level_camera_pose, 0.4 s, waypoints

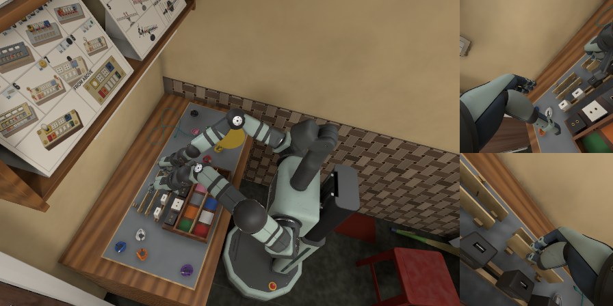R -199 1164 699, -1 100 -1, -95 -1 30, 0, tips 13 33 104, 20 42 106, 6 43 104, -9 35 49. L -158 966 495, 0 100 0, 98 0 -21, 81, tips 13 10 103, 18 -89 104, 3 -89 105, -11 -90 102. Base. Camera 1224, 8 81 58, 99 -10 0
R450791425499600499405499530000t500500500i500500500m500500500r500500500 L461742374500600500598500479081t500500500i500500500m500500500r500500500 B500500500

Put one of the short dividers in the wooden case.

R455776424499600499402499519000t504529484i495483491m498487492r500501499
